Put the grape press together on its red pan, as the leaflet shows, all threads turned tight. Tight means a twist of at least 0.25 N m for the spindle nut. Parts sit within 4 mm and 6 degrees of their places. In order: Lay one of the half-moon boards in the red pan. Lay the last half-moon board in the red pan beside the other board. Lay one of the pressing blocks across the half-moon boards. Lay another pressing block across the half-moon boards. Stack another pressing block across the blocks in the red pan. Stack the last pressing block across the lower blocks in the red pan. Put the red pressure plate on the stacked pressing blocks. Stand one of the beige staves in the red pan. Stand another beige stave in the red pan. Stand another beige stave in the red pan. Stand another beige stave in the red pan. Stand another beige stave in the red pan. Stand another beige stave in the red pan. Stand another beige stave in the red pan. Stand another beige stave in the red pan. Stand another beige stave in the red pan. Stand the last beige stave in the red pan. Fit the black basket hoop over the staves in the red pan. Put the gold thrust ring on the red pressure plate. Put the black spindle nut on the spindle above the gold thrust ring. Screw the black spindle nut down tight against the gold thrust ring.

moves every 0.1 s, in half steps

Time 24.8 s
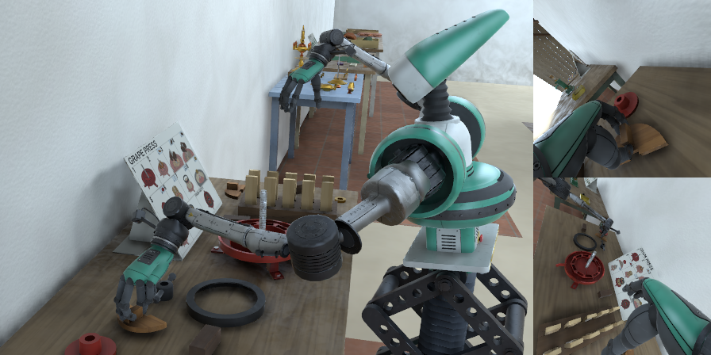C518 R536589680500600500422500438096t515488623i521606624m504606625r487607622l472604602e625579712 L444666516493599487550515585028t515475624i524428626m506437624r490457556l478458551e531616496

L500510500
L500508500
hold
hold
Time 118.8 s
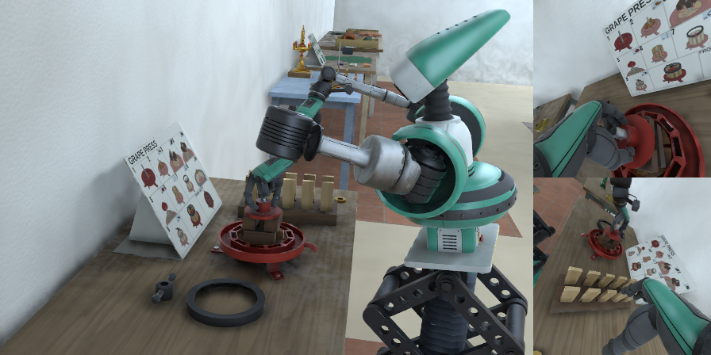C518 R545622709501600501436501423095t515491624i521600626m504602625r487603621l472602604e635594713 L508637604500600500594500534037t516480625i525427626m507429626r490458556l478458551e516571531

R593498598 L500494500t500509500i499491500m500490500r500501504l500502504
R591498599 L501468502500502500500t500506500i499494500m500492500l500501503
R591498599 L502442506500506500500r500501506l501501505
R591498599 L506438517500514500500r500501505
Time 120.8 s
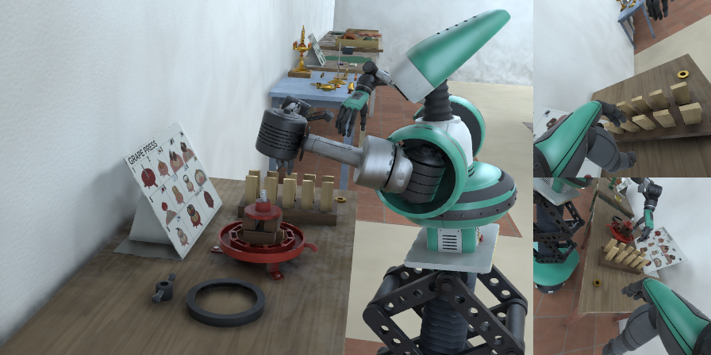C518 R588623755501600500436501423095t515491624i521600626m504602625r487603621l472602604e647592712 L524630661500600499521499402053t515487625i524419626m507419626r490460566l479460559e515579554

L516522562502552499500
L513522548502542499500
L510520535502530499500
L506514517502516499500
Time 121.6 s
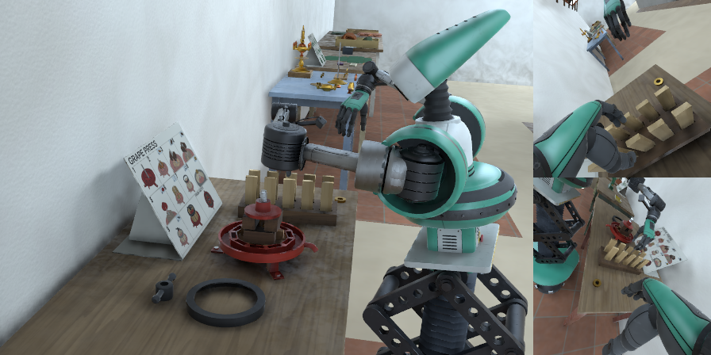C518 R588623755501600500436501423095t515491624i521600626m504602625r487603621l472602604e647592712 L528635673500600500487500401053t515487625i524419626m507419626r490460566l479460559e517588565

hold
L500502500t500494500i500505500m500506500
L499508498t500489500i500511500m500511500
L499516496501498502500t501496499i500502499m500502499r500500499
L497522497t501491499i500504499m500504499r500500498l500500499e499502496
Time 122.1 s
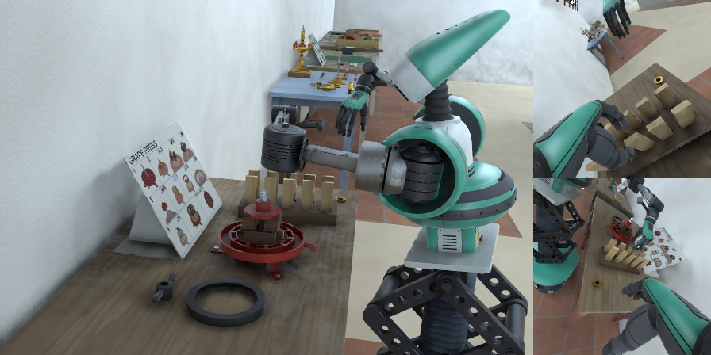C518 R588623755501600500436501423095t515491624i521600626m504602625r487603621l472602604e647592712 L527638673500600500488500401039t515479624i524426625m507426625r490460566l479460559e517589565

L497526499t500498500i500504500m500504500r499500500l500501500e499504498
L498530501t500498500i500504500m500504500r500500501
L500532500t500501500i500499500m499500500r500500501l500500501
L500526500t500494499i500502499m500503499r500500499l500500499
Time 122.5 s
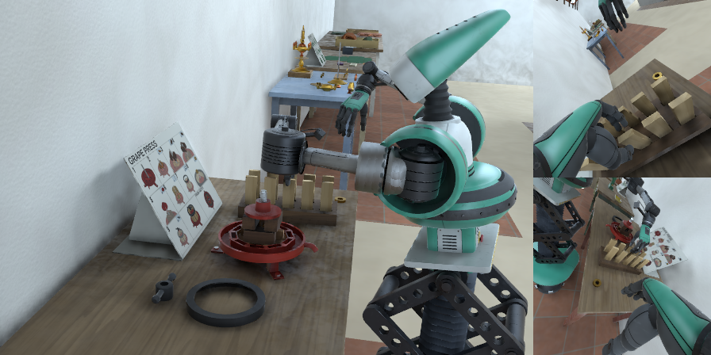C518 R588623755501600500436501423095t515491624i521600626m504602625r487603621l472602604e647592712 L527644673500600500488500401033t515476624i524428625m506429625r490460566l479461559e517590565

L501518497t500499500i500502500m500501500r500499500l500500501
Lt500497500i500502500m500502500l501500500
Lt500502501m500500501r500500501l500500501
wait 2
Lt500501500
Lt501492500i498503500m498504500
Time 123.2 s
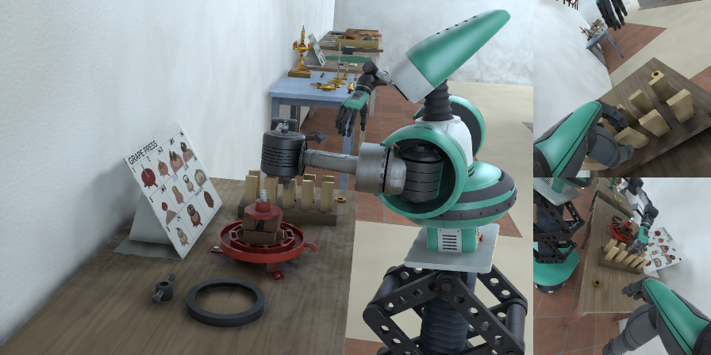C518 R588623755501600500436501423095t515491624i521600626m504602625r487603621l472602604e647592712 L527646673500600500488500401030t515475625i524431625m506431626r490460567l478461560e517592565

Lt500493500i499503500
Lt500493500i499503500m498504500
Lt500492499i500503500m499505499
Lt501491499i500503500m499505499
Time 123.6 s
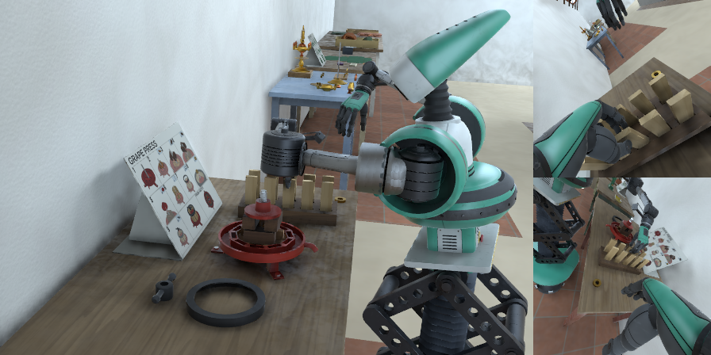C518 R588623755501600500436501423095t515491624i521600626m504602625r487603621l472602604e647592712 L527646673500600500488500401017t516467624i522434625m504436625r490460567l478461560e517592565

Lt501491499i500503500m500505499
Lt501493499i499503500m500505499
Lt501490498i499503500
Lt501488496
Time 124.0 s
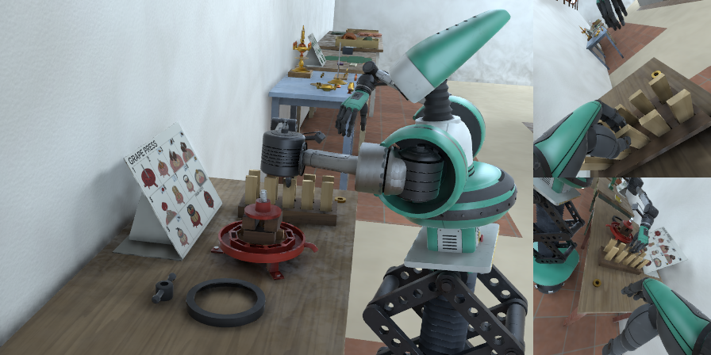C518 R588623755501600500436501423095t515491624i521600626m504602625r487603621l472602604e647592712 L527646673500600500488500401008t516461625i522437625m503438626r490460567l478461560e517592565

Lt500487496i500503500
Lt500487496m501505498
Li501503500
Lt499488496
L500496500
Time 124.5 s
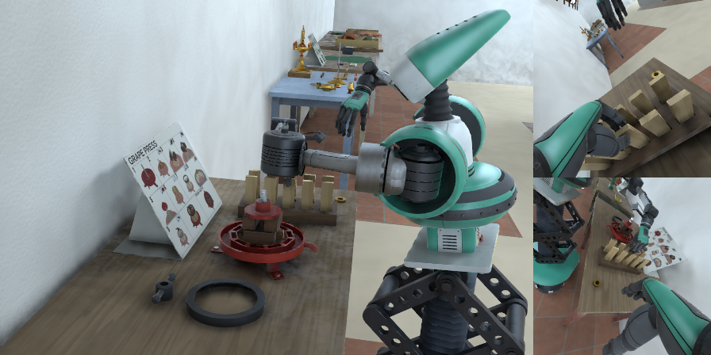C518 R588623755501600500436501423095t515491624i521600626m504602625r487603621l472602604e647592712 L527646673500600500488500401008t516459624i523436626m504437626r490460567l478461560e517592565

L500472500
L500444500
L498432490
L496432478e495468481
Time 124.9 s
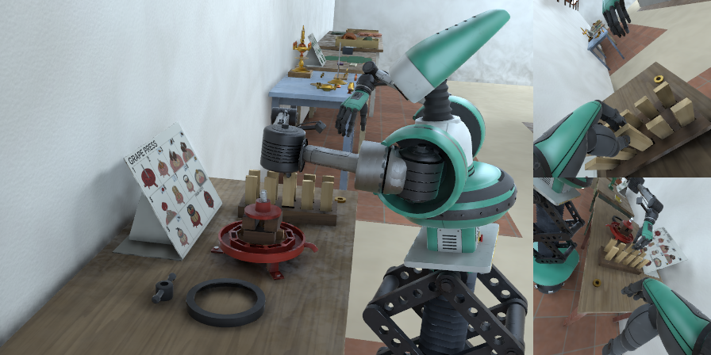C518 R588623755501600500436501423095t515491624i521600626m504602625r487603621l472602604e647592712 L527637672499600500488500401008t516459624i523436627m504437626r490460567l478461560e517588564

L489432457e490466461
L484430438e487468441
L478428416499502498500e487472422
L475426403e490476412
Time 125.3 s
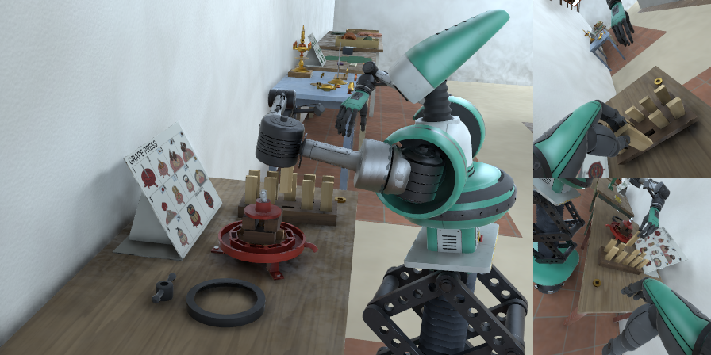C518 R588623755501600500436501423095t515491624i521600626m504602625r487603621l472602604e647593712 L524622660500600500487500401008t516459624i523436627m504437626r490460567l478461560e514581552

L473428395500502500500e494484407
L472432393e500486406
L472436393497502499500e506488411
L473438391497504499500e512490410
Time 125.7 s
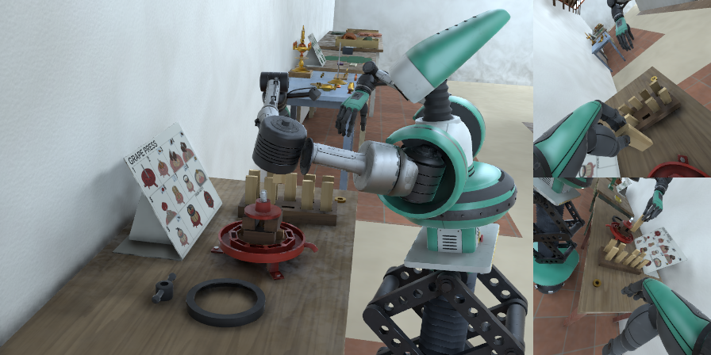C518 R588623755501600500436501423095t515491624i521600626m504602625r487603621l472602604e647592712 L518608638499600501487501401008t516459624i523436627m504437626r490460567l478461560e514578532

L473440389
L473442389
L470452388499502498500
L469468386e530506419
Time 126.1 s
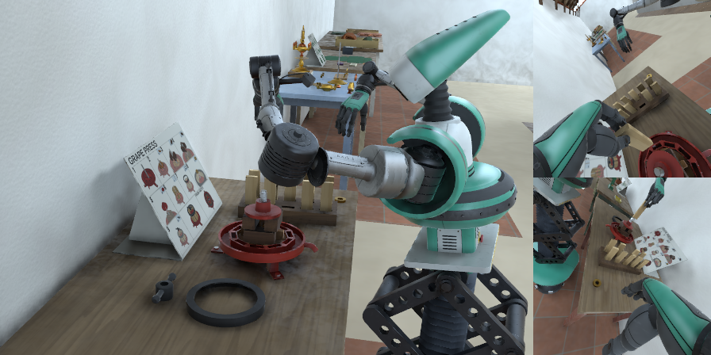C518 R588623755501600500436501423095t515491624i521600626m504602625r487603621l472602604e647592712 L512596614499600501485501401008t516459624i523436627m504437626r490460567l478461560e518579514

L472494393497502499500
L477516406
L479544425497502499500
L482564438
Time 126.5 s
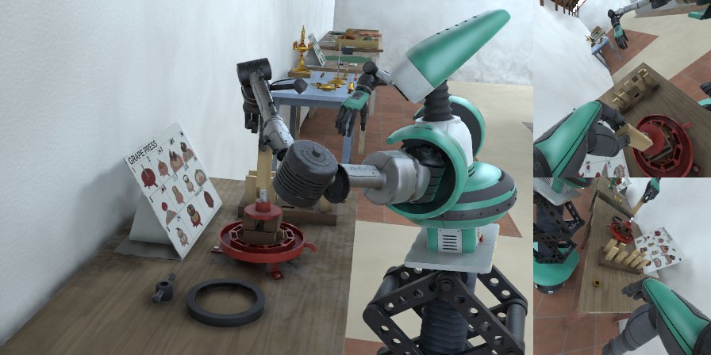C518 R588623755501600500436501423095t515491624i521600626m504602625r487603621l472602604e647592712 L507597596499600501484501401008t516459624i523436627m504437626r490460567l478461560e525583498

L487584453
L490594465500502500500
L494596479
L497592486498500501500
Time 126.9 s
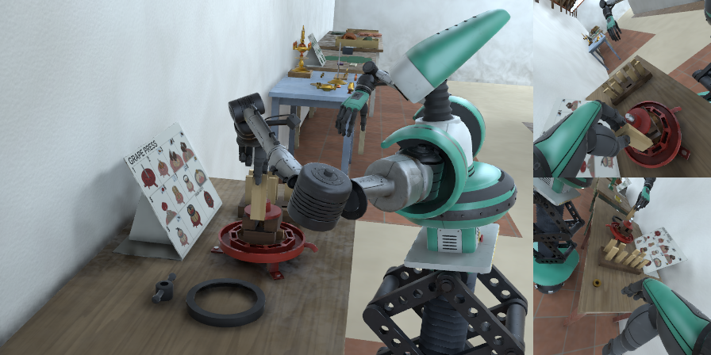C518 R588623755501600500436501423095t515491624i521600626m504602625r487603621l472602604e647592712 L505615587500600501483501402008t516459624i523436627m504437626r490460567l478461560e531590490

L499578492
L499562496
L500534500e503500497
L500512500
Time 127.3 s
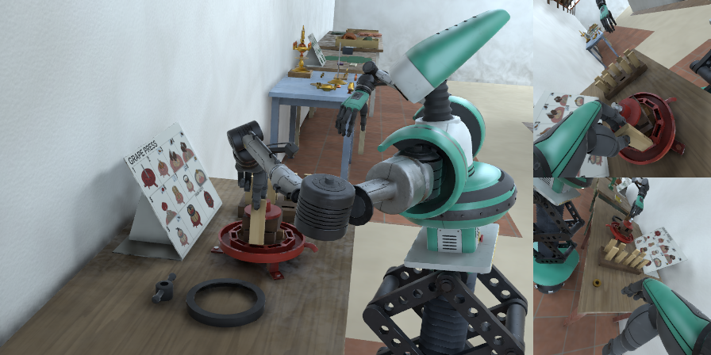C518 R588623755501600500436501423095t515491624i521600626m504602625r487603621l472602604e647593712 L504631586500600500483500402008t516459624i523436627m504437626r490460567l478461560e533592488

hold
hold
L500498500502500499500
L499502496508506497500
L496508495516512496500
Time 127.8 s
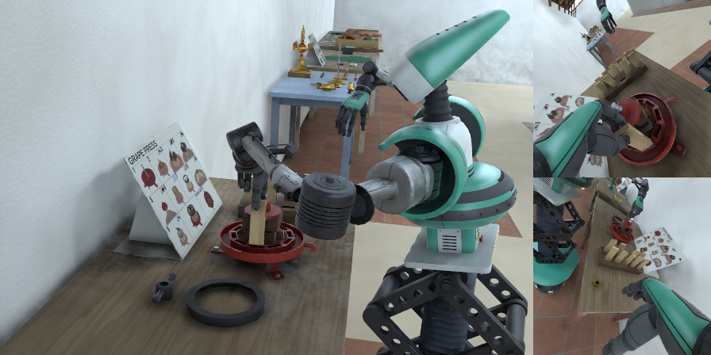C518 R588623755501600500436501423095t515491624i521600626m504602625r487603621l472602604e647593712 L504631586501600502481502402008t516459624i523436627m504437626r490460567l478461560e534592487

L496510495518510496500
L499508496509506497500
L499508498
L500510500
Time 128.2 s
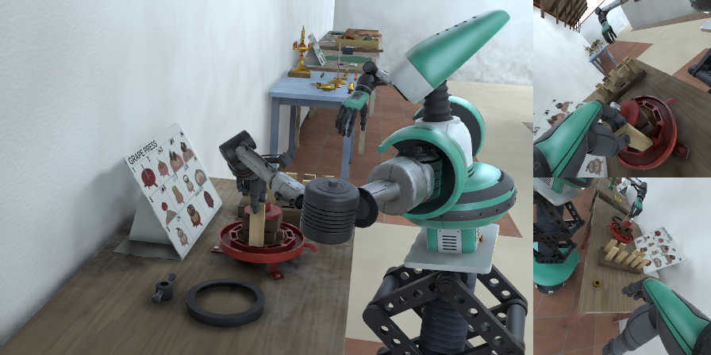C518 R588623755501600500436501423095t515491624i521600626m504602625r487603621l472602604e647593712 L504633585503599510476510403008t516459624i523436627m504437626r490460567l478461560e535594486

L500510500
L500510500
L502510499
L502512499
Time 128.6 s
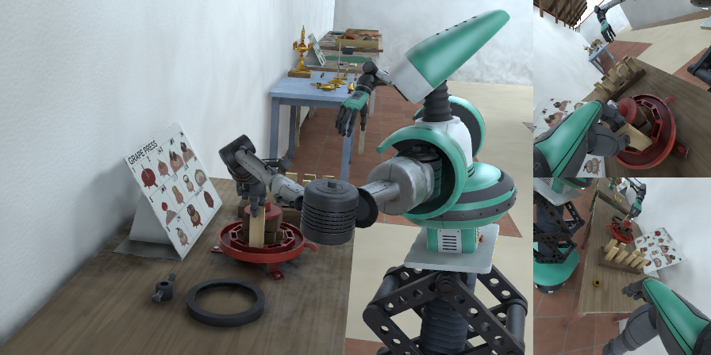C518 R588623755501600500436501423095t515491624i521600626m504602625r487603621l472602604e647593712 L504636585503599510476510403008t516459624i523436627m504437626r490460567l478461560e535594486

L500512500
L500512500
L500508500
L500504500
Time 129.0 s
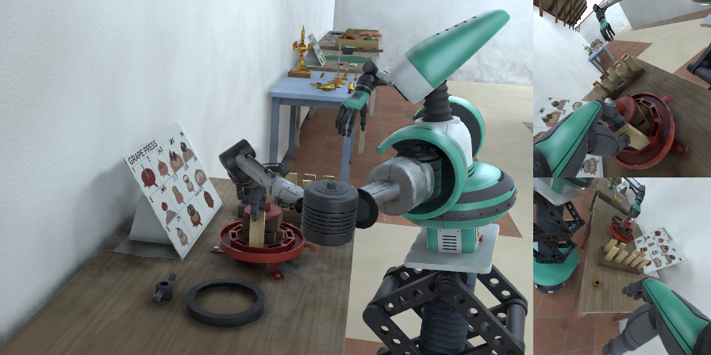C518 R588623755501600500436501423095t515491624i521600626m504602625r487603621l472602604e647593712 L504638585503599510476510403007t516459624i523436627m504437626r490460567l478461560e535595486

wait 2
Lt498498499i500503499m500504498
L500502500500498500500t499500500i500501500m500501500
Lt500501500i500499500m500499500
Li500498500m500498500
